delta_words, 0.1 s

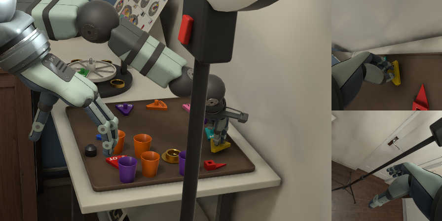R -99 351 618, 0 100 0, 100 0 -9, 81, tips 13 -10 103, 18 89 104, 3 90 105, -11 90 102. L 173 667 1204, 0 100 0, -33 0 -94, 3, tips 13 -32 104, 21 -47 105, 4 -47 104, -8 -34 50. Base. Camera 707, 3 44 90, 100 -6 0

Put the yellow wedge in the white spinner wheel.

R right 0 L left 14 up 31 away 15 cw 4 close 3t502488495i497507498m500506497r500500499 B500500500
